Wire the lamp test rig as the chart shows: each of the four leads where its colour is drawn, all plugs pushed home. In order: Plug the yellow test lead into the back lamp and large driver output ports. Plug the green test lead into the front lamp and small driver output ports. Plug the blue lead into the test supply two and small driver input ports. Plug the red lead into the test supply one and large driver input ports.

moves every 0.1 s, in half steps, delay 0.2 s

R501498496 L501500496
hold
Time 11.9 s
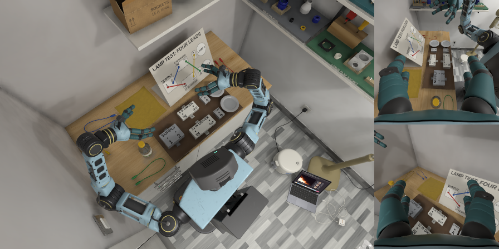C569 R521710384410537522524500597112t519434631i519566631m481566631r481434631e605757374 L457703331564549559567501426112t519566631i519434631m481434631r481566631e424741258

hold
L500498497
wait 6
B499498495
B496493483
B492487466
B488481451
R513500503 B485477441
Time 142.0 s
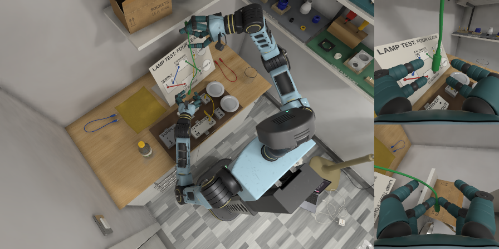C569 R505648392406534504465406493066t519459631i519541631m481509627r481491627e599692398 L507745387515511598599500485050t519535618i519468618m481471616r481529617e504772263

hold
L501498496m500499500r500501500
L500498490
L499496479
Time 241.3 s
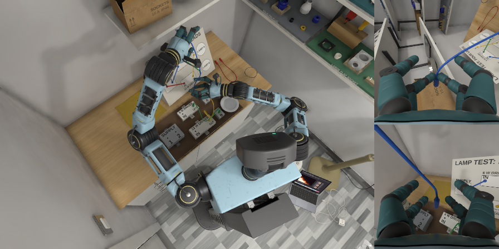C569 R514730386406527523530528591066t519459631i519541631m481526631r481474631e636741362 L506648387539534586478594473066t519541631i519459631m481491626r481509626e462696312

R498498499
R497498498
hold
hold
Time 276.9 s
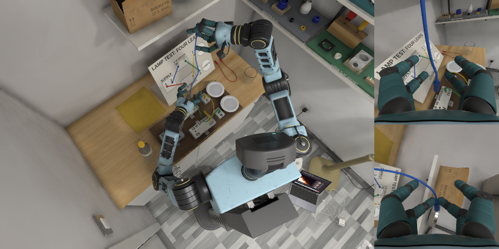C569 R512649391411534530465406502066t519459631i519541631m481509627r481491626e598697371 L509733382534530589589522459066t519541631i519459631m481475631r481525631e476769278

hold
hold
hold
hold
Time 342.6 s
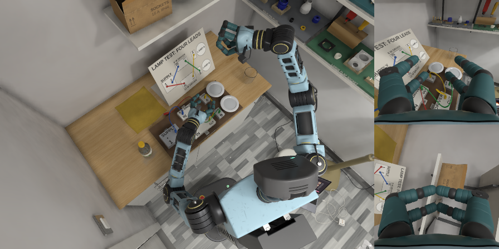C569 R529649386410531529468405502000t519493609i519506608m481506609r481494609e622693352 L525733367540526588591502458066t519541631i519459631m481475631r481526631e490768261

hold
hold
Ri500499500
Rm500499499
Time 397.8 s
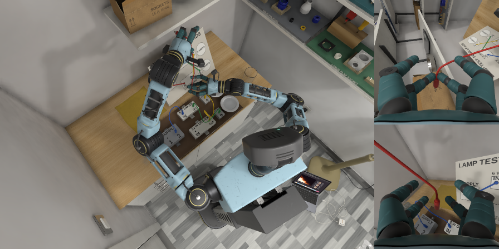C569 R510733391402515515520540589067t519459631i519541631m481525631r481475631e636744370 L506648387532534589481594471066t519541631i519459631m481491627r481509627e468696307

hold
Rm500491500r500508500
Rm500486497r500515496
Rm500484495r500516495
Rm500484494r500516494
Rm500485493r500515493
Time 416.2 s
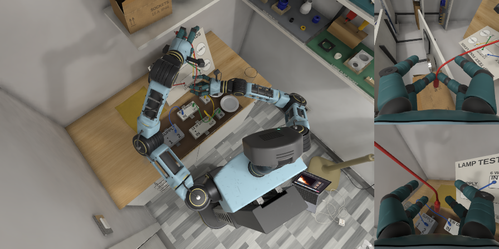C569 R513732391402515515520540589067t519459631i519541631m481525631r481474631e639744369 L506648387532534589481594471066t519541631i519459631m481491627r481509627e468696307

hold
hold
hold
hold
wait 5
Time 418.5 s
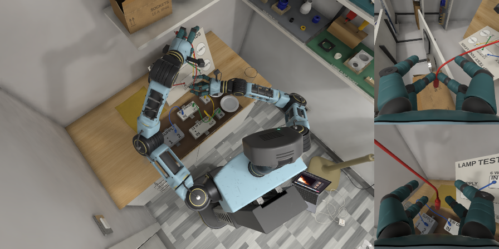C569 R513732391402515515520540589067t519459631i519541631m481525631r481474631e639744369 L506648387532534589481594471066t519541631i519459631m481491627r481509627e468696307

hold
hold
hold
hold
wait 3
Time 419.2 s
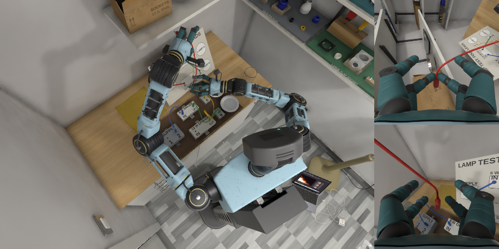C569 R513732391402515515520540589067t519459631i519541631m481525631r481474631e639744369 L506648387532534589481594471066t519541631i519459631m481491627r481509627e468696307

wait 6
Rm500496500r500504500
Rm500489499r500511499
Rm500484495r500516495
Rm500484495r500516495
Rm500485494r500515494
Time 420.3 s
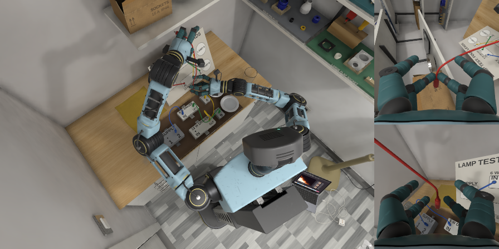C569 R513732391402515515520540589067t519459631i519541631m481520631r481480631e639744369 L506648387532534589481594471066t519541631i519459631m481491627r481509627e468696307

Rm500485493r500515493
Rm500486492r500514492
Rm500486492r500514492
hold
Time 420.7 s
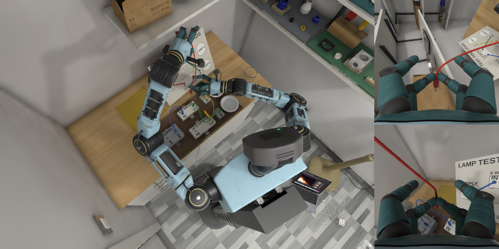C569 R513732391402515515520540589067t519459631i519541631m481505626r481494625e639744369 L506648387532534589481594471066t519541631i519459631m481491627r481509627e468696307

hold
Rm500516505r500484505
hold
Rm500516505r500484505
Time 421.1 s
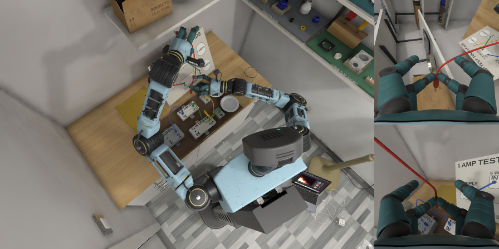C569 R513732391402515515520540589067t519459631i519541631m481505625r481495625e639744369 L506648387532534589481594471066t519541631i519459631m481491627r481509627e468696307

Rm500512503r500488503
Rm500507501
hold
Rr500498500
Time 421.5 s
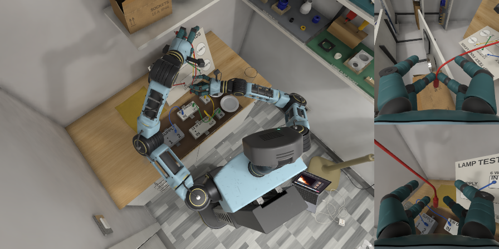C569 R513732391402515515520540589067t519459631i519541631m481522631r481478631e639744369 L506648387532534589481594471066t519541631i519459631m481491627r481509627e468696307

hold
hold
R497498498
R492498497
R490498497
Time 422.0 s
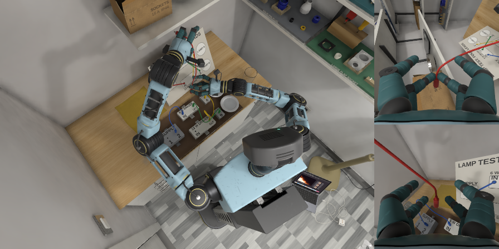C569 R513732391402515515520540589067t519459631i519541631m481525631r481475631e639744369 L506648387532534589481594471066t519541631i519459631m481491627r481509627e468696307

R491498498
hold
hold
hold
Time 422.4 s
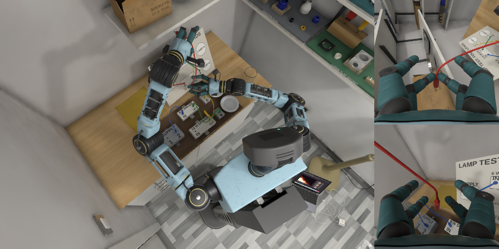C569 R511732391402515515520540589067t519459631i519541631m481525631r481475631e637744369 L506648387532534589481594471066t519541631i519459631m481491627r481509627e468696307

R501496498
R501494498
R501494498
hold
hold
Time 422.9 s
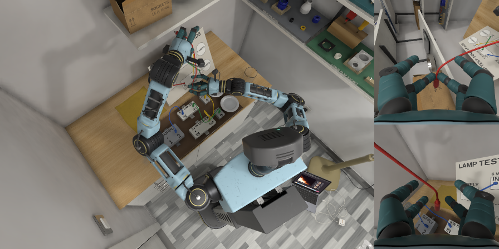C569 R511731391402515515520540589067t519459631i519541631m481525631r481475631e637744370 L506648387532534589481594471066t519541631i519459631m481491627r481509627e468696307

hold
hold
hold
hold
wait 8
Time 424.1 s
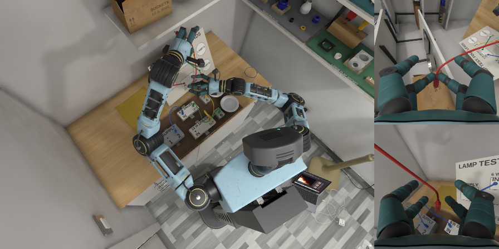C569 R511731391402515515520540589067t519459631i519541631m481525631r481475631e637744370 L506648387532534589481594471066t519541631i519459631m481491627r481509627e468696307

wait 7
R506500499
R507500501
R507500501
hold
hold
hold
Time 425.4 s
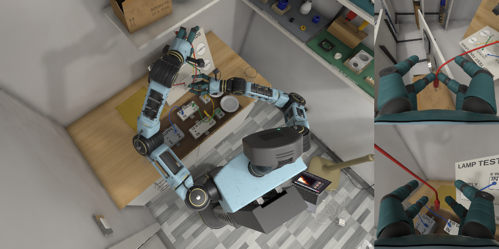C569 R512731391402515515520540589067t519459631i519541631m481525631r481475631e638744370 L506648387532534589481594471066t519541631i519459631m481491627r481509627e468696307

Rm500492500r500509500
Rm500486497r500515497
Rm500484495r500516495
Rm500484494r500516494
Rm500485493r500515493
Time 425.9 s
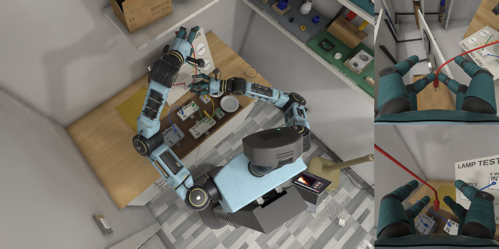C569 R512731391402515515520540589067t519459631i519541631m481520631r481481631e638743370 L506648387532534589481594471066t519541631i519459631m481491627r481509627e468696307

Rm500485492r500515492
hold
hold
hold
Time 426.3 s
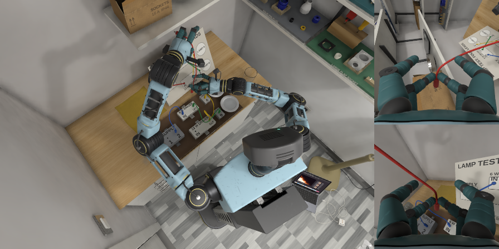C569 R512731391402515515520540589067t519459631i519541631m481509627r481491627e638743370 L506648387532534589481594471066t519541631i519459631m481491627r481509627e468696307

B496502498
B484506493
B470512487
B460516483
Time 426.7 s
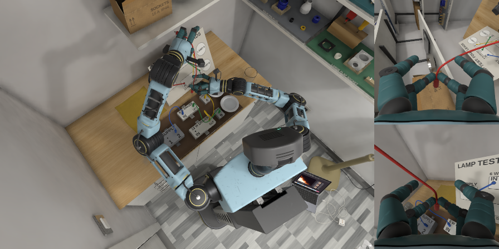C569 R512731391402515515520540589067t519459631i519541631m481509627r481491627e638743369 L506648387532534588481594471066t519541631i519459631m481491627r481509627e468696306

B457517482
B463514485
B477509490
hold
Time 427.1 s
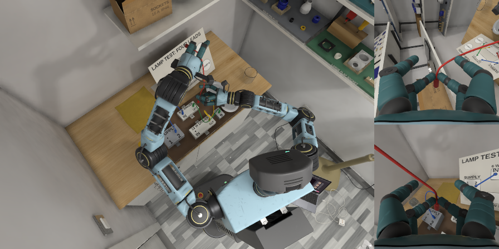C569 R521730374403515520525539589067t519459631i519541631m481509627r481491627e645744349 L515647369536533587479594473066t519541631i519459631m481491627r481509627e471696294

hold
hold
hold
hold
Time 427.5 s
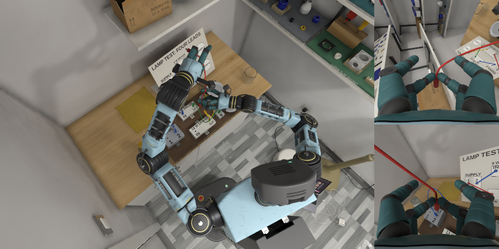C569 R522732373404516521526540588067t519459631i519541631m481509627r481491627e647743342 L515649369537534586479594472066t519541631i519459631m481491627r481509627e473696290

hold
hold
hold
hold
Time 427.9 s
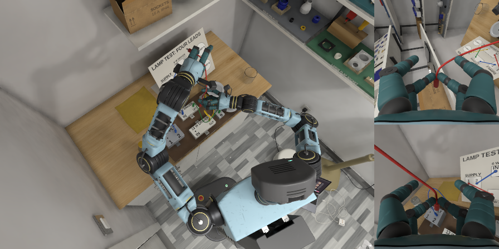C569 R523730371403515521526540588067t519459631i519541631m481509627r481491627e647743342 L516647367537534586479594473066t519541631i519459631m481491627r481509627e473696290

hold
hold
hold
R500498490 L494504488500498497500
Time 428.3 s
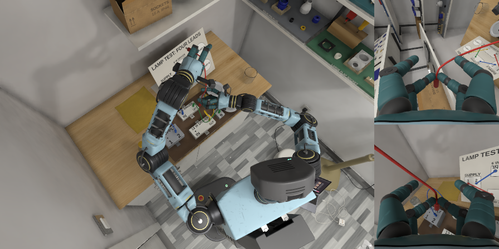C569 R522731373403515521526540588067t519459631i519541631m481509627r481491627e647743342 L516648369537534586479594472066t519541631i519459631m481491627r481509627e473696290

R497502488501502498500 L483512486499498492500
R493506479504504498500 L464526474496494482500
R490510471507506495500 L449540462494492469500
R488514460511510493500 L440560450492486455500
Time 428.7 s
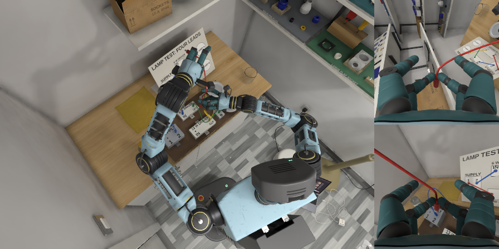C569 R522731371404515522526539588067t519459631i519541631m481509627r481491627e647744342 L514649367537533587482594472066t519541631i519459631m481491627r481509627e472697290

R486518456513514490500 L435576446489484443500
R486524456515516491500 L437588447488480434500
R488528460516518490500 L443596452486480430500
R490532464517518491500 L451602459486480428500
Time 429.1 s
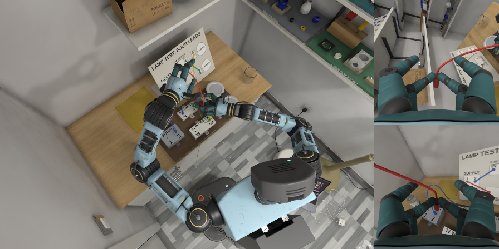C569 R520734365406518529534532588067t519459631i519541631m481509627r481491627e643750339 L503660359538526588512594467066t519541631i519459631m481491627r481509627e464711284

R490534467519518489500 L457608464486480428500
R491538470516518490500 L462610467485478429500
R492538471516518490500 L464612471485480432500
R494542475516518490500e475532467 L467614474485480435500e545614421
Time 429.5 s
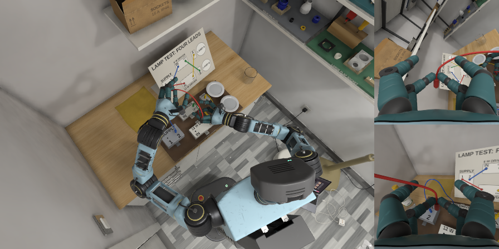C569 R518740359411520541545520587067t519459631i519541631m481509627r481491627e638759333 L494678352536517592555576464066t519541631i519459631m481491627r481509627e460734271

R495542478516516490500 L470616476489480437500
R495544483515514491500 L473616479489482440500
R497544485513512493500 L476616481488484444500
R496546486511512493500 L477618484490484449500
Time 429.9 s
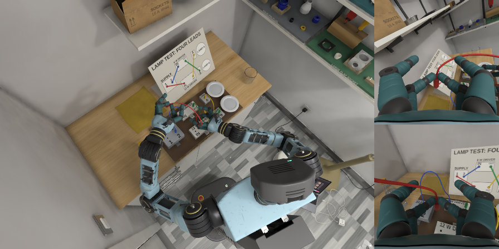C569 R516748355418521552555509583067t519459631i519541631m481509627r481491627e633765327 L488699347531510595584544468066t519541631i519459631m481491627r481509627e467755256

R497548488509510495500 L478620485489484453500
R497548490507508495500e497514475 L482620488491486457500
R501548493505506497500e501510480 L483618489493488464500
R501548496 L486618492496490473500
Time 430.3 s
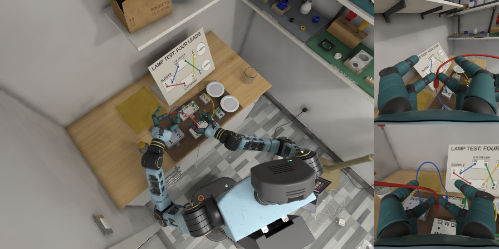C569 R515757353422521559561501579067t519459631i519541631m481509627r481491627e631770320 L483720345525508597596514475066t519541631i519459631m481491627r481509627e481769241

R501548498 L488620493495494483500
R501548498 L488620493496496492500
R502546501 L489620494e544506464
R503548502 L490620497e540506475
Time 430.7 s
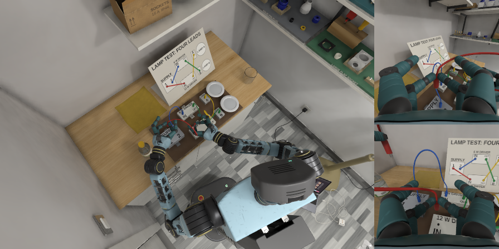C569 R515765353424521561562499578067t519459631i519541631m481509627r481491627e631771316 L480741343521507598598498479066t519541631i519459631m481491627r481509627e494775230

R503546505 L490618500e534504486
R505544504 L492608501497500500500e527504496
R503536505 L493594502e520504503
R503526502 L496570502e513504506
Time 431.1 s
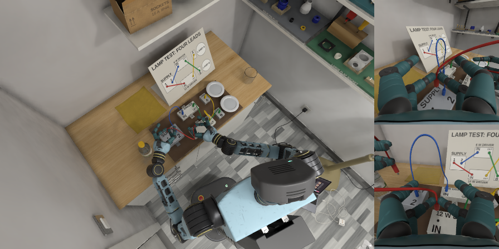C569 R515774354424521561562499578067t519459631i519541631m481509627r481491627e633773313 L478763343520507598598497480066t519541631i519459631m481491627r481509627e502776224

R502518501 L497546500e508502506
L498524499e503500502
Le500500503
hold
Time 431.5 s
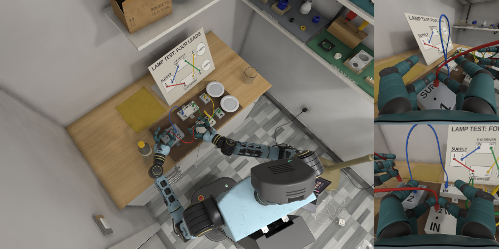C569 R515779354424521561562499578067t519459631i519541631m481509627r481491627e633773312 L477775344521508598598496480066t519541631i519459631m481491627r481509627e505777225

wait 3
R503498500
hold
hold
R503498500
hold
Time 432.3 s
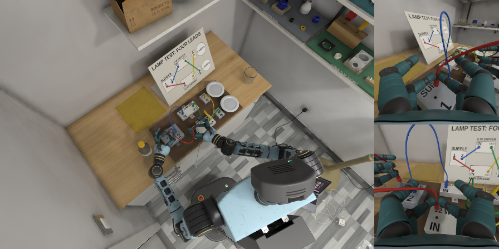C569 R515779355424521561562499578067t519459631i519541631m481509627r481491627e633773312 L476776344520508598598496480066t519541631i519459631m481491627r481509627e505777225

hold
R509516492 L499514489495500503500
R514530486500500497500 L496528479487500507500
R514530486 L498526480487500507500
R508516493 L502516488
R503510500 L503508500
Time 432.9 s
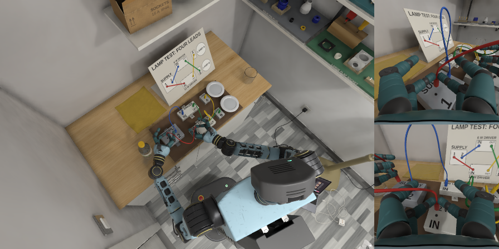C569 R517781354424521561562499578067t519459631i519541631m481509627r481491627e634774310 L476778342520512597598497480066t519541631i519459631m481491627r481509627e505776223

R499508502e496500505 L502508504
R499508502e496500505 L503508505
R497508500 L503508502
R499506502 L503506502
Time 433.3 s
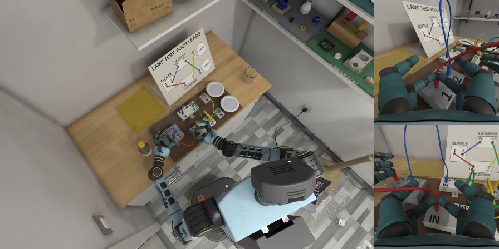C569 R517784353424522561562498578067t519459631i519541631m481509627r481491627e635774309 L476781341520515597598499480066t519541631i519459631m481491627r481509627e504776223

R500506500e494504488 L502506501
Re495506481
R501506498 L501504498
hold
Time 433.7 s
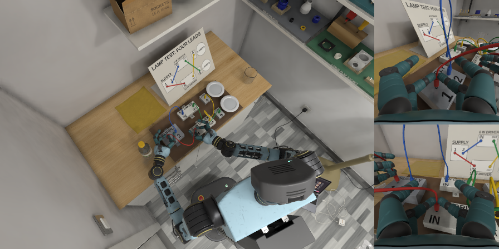C569 R517785354424522561562498578067t519459631i519541631m481509627r481491627e634774309 L476782342520515597598499480066t519541631i519459631m481491627r481509627e505776223

hold
hold
R503504500 L501504498
R503508500 L501506498
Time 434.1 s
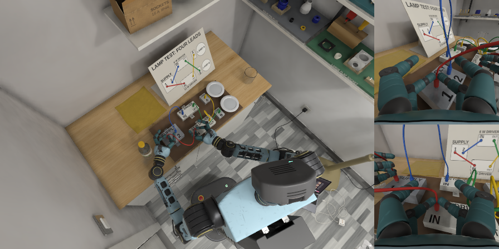C569 R517786353424522561562498578067t519459631i519541631m481509627r481491627e634775307 L476783342520515597598499480066t519541631i519459631m481491627r481509627e505776223

hold
R500506500 L500506500
hold
hold
